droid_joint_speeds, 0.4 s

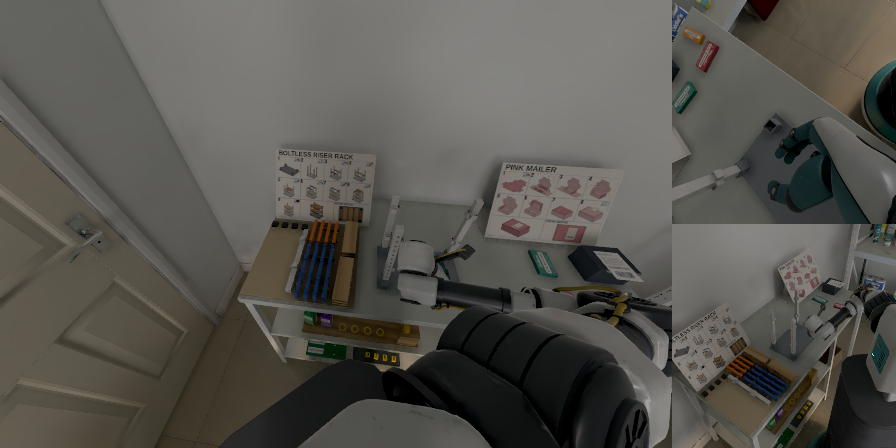R joints -39 62 132 19 -104 -107, 217 -519 140, 42 -78 -46, -71 3 -70, 29, tips 15 25 125, 23 69 126, 6 69 126, -10 41 66, -22 39 59. Torso joints 457. Base. Camera 58 -49 712, 60 -37 -71, -53 -85 0

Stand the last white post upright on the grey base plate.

[0.42, -0.37, 0.09, 0.33, -0.20, 0.24, 0.70, 0.000, 0.000, 0.000, 0.000, 0.000, 0.000, 0.000, 0.000, 0.000, 0.000, 0.000, 0.000, 0.000, 0.000, 0.000, -0.005, 0.000, 0.000, 0.000]
